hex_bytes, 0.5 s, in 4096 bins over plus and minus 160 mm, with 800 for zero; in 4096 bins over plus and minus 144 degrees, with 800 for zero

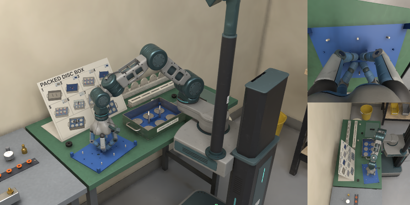R -224 998 1283, 0 100 -1, -100 0 -8, 9, tips 0 -14 155, 16 0 154, 0 14 156, -15 0 154. Base. Camera 1022, 0 51 86, 100 0 0

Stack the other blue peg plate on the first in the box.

7BD7B0471800800807FFF8007DA82883A80082D80083C8347C680082C800800800
